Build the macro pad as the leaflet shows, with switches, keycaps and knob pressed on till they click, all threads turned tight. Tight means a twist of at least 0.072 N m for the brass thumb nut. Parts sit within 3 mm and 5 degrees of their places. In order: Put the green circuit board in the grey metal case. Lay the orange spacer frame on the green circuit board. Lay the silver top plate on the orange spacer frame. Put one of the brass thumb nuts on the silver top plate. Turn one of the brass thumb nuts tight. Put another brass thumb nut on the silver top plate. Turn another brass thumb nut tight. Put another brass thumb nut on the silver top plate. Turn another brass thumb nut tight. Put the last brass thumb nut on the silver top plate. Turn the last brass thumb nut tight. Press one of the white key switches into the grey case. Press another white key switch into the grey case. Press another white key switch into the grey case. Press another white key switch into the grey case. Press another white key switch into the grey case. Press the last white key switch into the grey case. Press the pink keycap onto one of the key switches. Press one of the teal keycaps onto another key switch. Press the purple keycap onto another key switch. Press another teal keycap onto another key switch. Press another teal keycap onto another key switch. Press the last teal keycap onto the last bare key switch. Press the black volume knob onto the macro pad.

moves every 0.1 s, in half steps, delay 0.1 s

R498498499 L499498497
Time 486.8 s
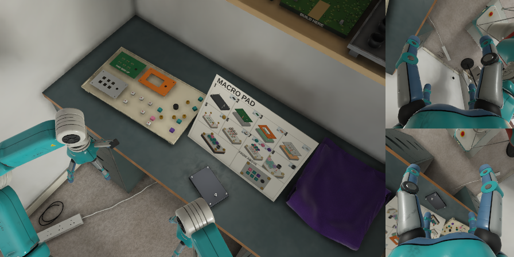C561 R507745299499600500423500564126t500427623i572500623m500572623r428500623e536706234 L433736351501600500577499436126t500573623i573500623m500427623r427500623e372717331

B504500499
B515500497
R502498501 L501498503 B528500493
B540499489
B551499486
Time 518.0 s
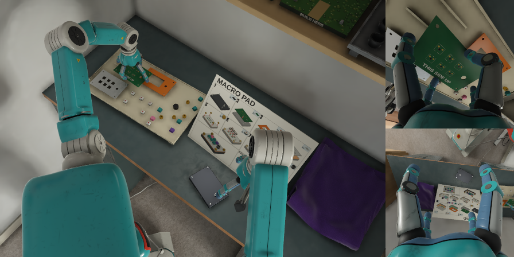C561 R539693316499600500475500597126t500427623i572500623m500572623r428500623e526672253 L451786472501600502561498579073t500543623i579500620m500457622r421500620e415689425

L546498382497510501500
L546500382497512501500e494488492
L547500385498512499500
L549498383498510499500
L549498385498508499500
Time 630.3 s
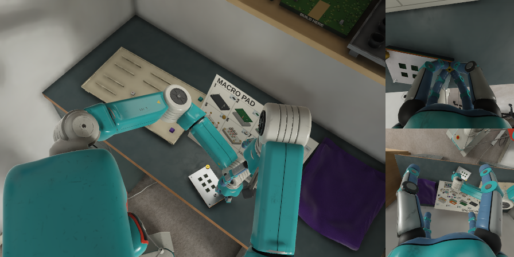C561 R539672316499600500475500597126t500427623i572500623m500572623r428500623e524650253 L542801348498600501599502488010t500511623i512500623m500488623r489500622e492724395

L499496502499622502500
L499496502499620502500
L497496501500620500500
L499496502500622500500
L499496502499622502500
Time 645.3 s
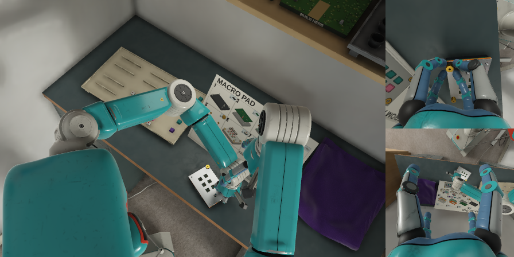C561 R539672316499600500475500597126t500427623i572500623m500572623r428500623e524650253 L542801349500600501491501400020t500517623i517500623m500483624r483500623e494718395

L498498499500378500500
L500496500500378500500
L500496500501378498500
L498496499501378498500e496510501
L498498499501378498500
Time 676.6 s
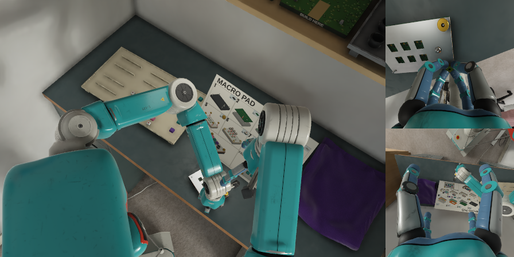C561 R539672316499600500475500597126t500427623i572500623m500572623r428500623e524650253 L526801339499600502584502445010t500512623i512500623m500489624r489500623e497713394

L500496500499622502500
L500496500500622500500e514474490
L500496500498622499500
L500496500500622500500
L500496500500622500500
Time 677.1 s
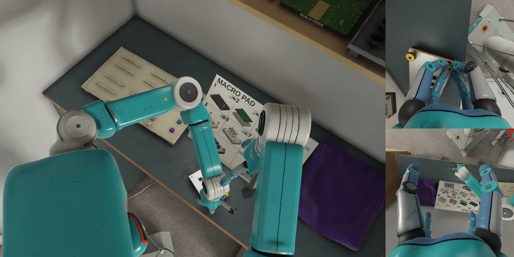C561 R539672316499600500475500597126t500427623i572500623m500572623r428500623e524650253 L526801339500600502498502400009t500512623i512500623m500489623r489500623e499707393

L501496498499622502500
L501496498499622502500
L500496500500622500500
L498496499500622500500e511476487
L498496499499622502500
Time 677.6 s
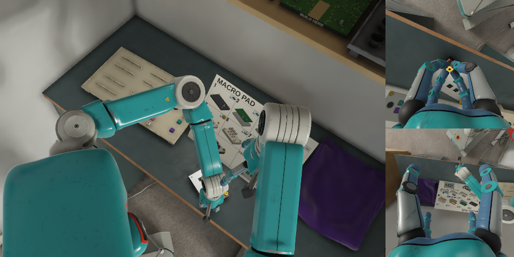C561 R539672316499600500475500597126t500427623i572500623m500572623r428500623e524650253 L526801339502600500409502458009t500512623i512500623m500489623r489500623e501703391

L498498499499622502500t500491495i487499493m500514492r512499493
L498498499500622500500t500494497i492500496m500509496r507500496
L497496501500622500500t500498499i497500499m500503499r503500499
L496496501500606500500t500501500i501500500m500499500r499500500
L496498501502522501500t500502500i502500500m500498500r498500500
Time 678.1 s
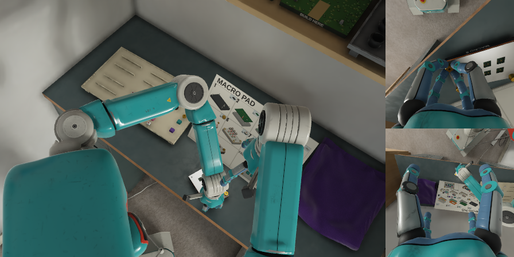C561 R539672316499600500475500597126t500427623i572500623m500572623r428500623e524650253 L526801339501600498423502564011t500512623i513500624m500488624r489500623e503698388

L498498499502432501500t500503500i503500500m500498499r497500500
L498498499500386500500t500505500i504500500m500497499r496500500
L498498499500380500500t500503500i503500500e496510507
L498496499501378498500m500497500
L501496498501378498500
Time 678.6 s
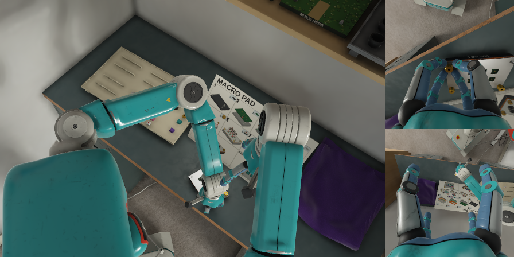C561 R539672316499600500475500597126t500427623i572500623m500572623r428500623e524650253 L526801339501600499402501521019t500517624i517500624m500485623r485500623e502700389

L498498499501378498500r499500500
L500498500501380498500
L498498499501380498500
L500496500501378498500
L498498499501378498500e491520508
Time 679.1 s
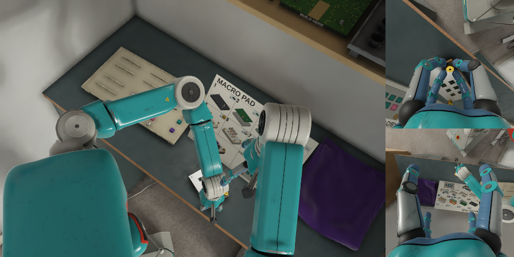C561 R539672316499600500475500597126t500427623i572500623m500572623r428500623e524650254 L526801339501600502448502415021t500517624i518500624m500483623r483500623e500706392

L498498499501378498500
L499498497498380499500
L501496498499378497500e491518508
L500496500501378498500
L498498499500380500500
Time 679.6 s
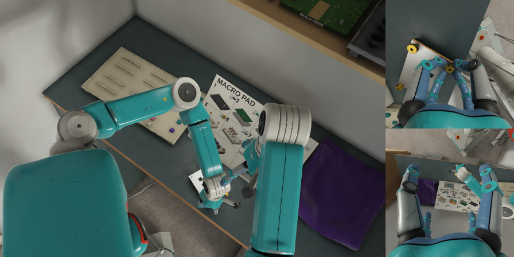C561 R539672316499600500475500597126t500427623i572500623m500572623r428500623e524650253 L526801339500600502545502411021t500517624i518500624m500483623r483500623e498710394

L498498499500378500500
L498498499501378498500
L498496499501378498500e490518505
L499496497501378498500
L498498499500378500500
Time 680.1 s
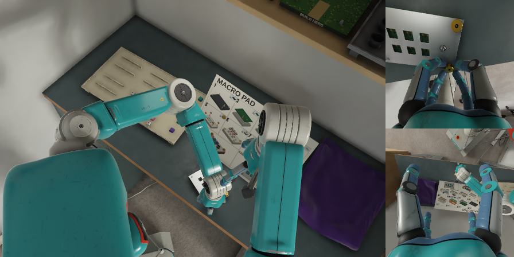C561 R539672316499600500475500597126t500427623i572500623m500572623r428500623e524650253 L526801339498600500599502513021t500517624i518500624m500483623r483500623e494717396

L498498499500378500500
L500498500501380498500
L498498499501378498500e486524504
L498498499500378500500
L500496500500386500500
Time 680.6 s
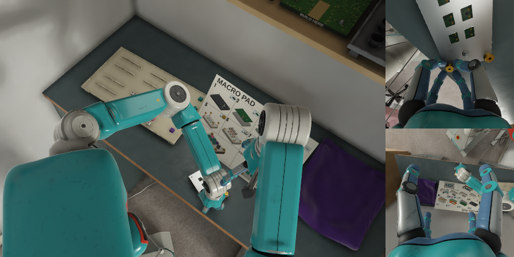C561 R539672316499600500475500597126t500427623i572500623m500572623r428500623e524650253 L526801339499600498542502591021t500517624i518500624m500483623r483500623e490723397

L498498499500428500500
L498498499500474500500
hold
hold
Lt500495500i495500500m500505500r504500500
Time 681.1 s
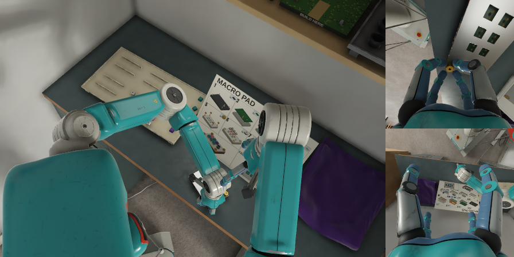C561 R539672316499600500475500597126t500427623i572500623m500572623r428500623e524650253 L526801339499600498489502599021t500517624i518500624m500483623r483500623e488727398

L499496497t500494500i494500500m500506500r505500500
Lt500494500i494500500r505500500
Lt500499499i493500499m500506499r506500499
Li498500499m500506500r506500500
Lt500495498i495500498m500503499r503500499
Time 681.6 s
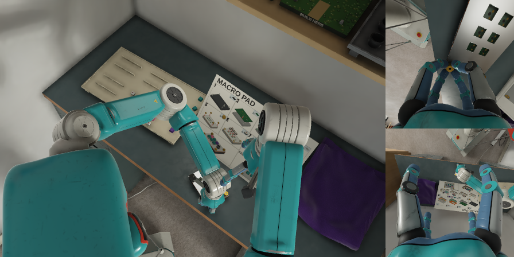C561 R539672316499600500475500597126t500427623i572500623m500572623r428500623e524650253 L526801339499600498489502599012t500514624i513500625m500488624r488500624e488726398

L498498499t500490496i490500494m500508495r508500495
Lt500487494i484500491m500513491r513500491
Lt500486493i482500490m500515491r515500491
Li483500491
L499496497500508500500t500487494
L499496497500548500500
L498496499500594500500
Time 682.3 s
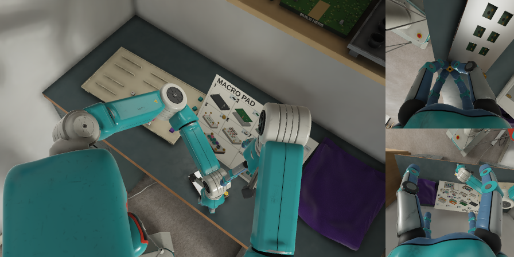C561 R539672316499600500475500597126t500427623i572500623m500572623r428500623e524650253 L526801339499600498496502600009t500513624i512500624m500490623r489500623e488726398

L498496499500616500500
L498496499500620500500e521468494
L500496500499622502500
L500496500499622502500
L500496500500622500500
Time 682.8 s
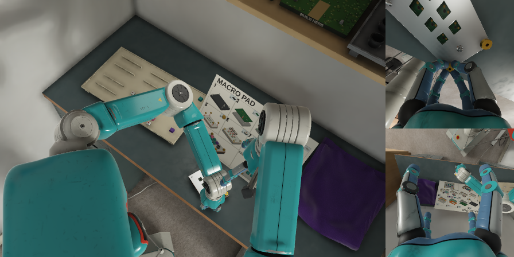C561 R539672316499600500475500597126t500427623i572500623m500572623r428500623e524650254 L526801339498600500585502552009t500512624i512500624m500490623r489500623e493719397

L500498500498622499500
L500498500499620502500
L500496500500622500500e516472488
L500496500500622500500
L500498500499622502500
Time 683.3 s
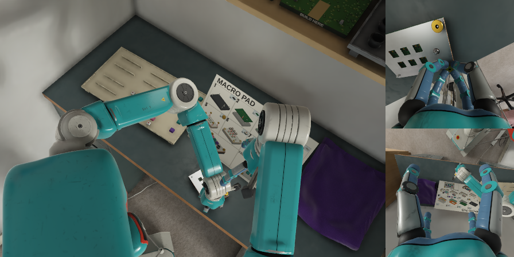C561 R539672316499600500475500597126t500427623i572500623m500572623r428500623e524650254 L526801339499600502584502446009t500512624i512500624m500489623r489500623e496713394

L501498498499622502500
L500496500500622500500
L498496499500622500500
L498498499499622502500
L498498499499622502500e509478492
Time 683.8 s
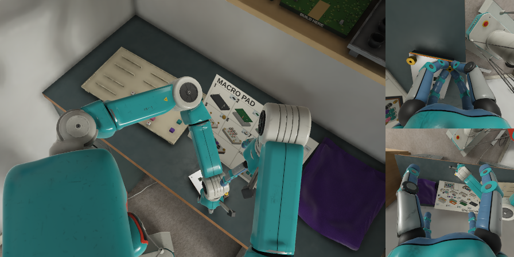C561 R539672316499600500475500597126t500427623i572500623m500572623r428500623e524650253 L526801339501600502487502401009t500512624i512500624m500489623r489500623e499708392

L498496499499620502500
L498498499500622500500
L498498499500624500500
L498496499499622502500
L498498499499622502500e511476487
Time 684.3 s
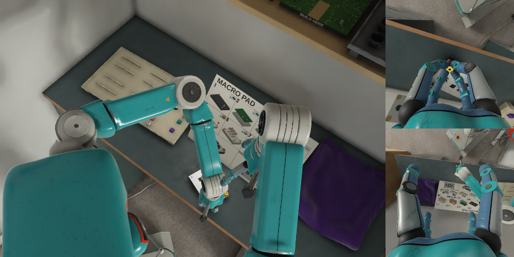C561 R539672316499600500475500597126t500427623i572500623m500572623r428500623e524650253 L526801339502600500405502468009t500512624i512500624m500489623r489500623e501702391

L498498499500622500500
L497496501500622500500t500491495i488500494m500512493r511500494
L497496501499622502500t500497498i496500498m500504498r504500498
L497498501502606501500t500501500i501500500m500499500r499500500
L497498501502522501500t500502500i502500500m500498500r498500500
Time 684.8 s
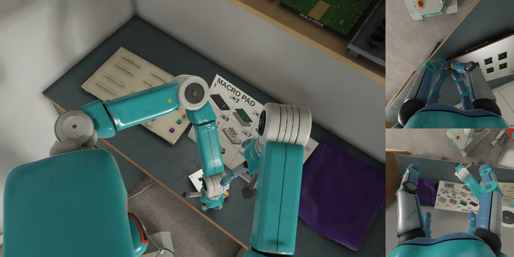C561 R539672316499600500475500597126t500427623i572500623m500572623r428500623e524650254 L526801339501600498429502571011t500512624i513500624m500488624r488500623e503697388

L497498501500432500500t500503500i503500500m500497500r497500500
L498498499501388498500t500504500i504500500m500496500r496500500
L498496499501378498500t500504499i504500499m500496499r496500500
L498496499501378498500i502500499m500497499
L500498500501378498500m500499500e493516508
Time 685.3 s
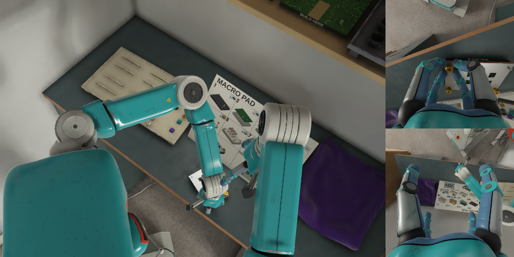C561 R539672316499600500475500597126t500427623i572500623m500572623r428500623e524650254 L526801339502600499400502509020t500517624i517500623m500483623r484500623e502700389

L499498497500380500500
L499496497500380500500
L498498499501378498500t500499500
L500498500501378498500e494516506
L498498499501378498500
